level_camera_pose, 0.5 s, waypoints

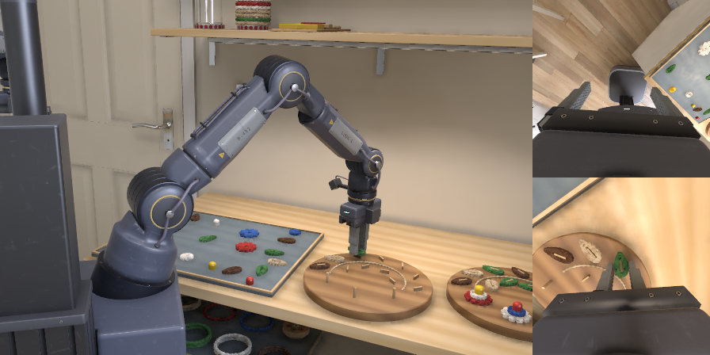R 236 532 1208, 0 100 0, 70 0 71, 26. L -592 291 1271, 0 100 0, 97 0 23, 110. Base. Camera 582, 0 28 96, 100 -2 0
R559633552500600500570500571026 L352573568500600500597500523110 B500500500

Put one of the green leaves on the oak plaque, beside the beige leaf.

R559635552500600500571500571020
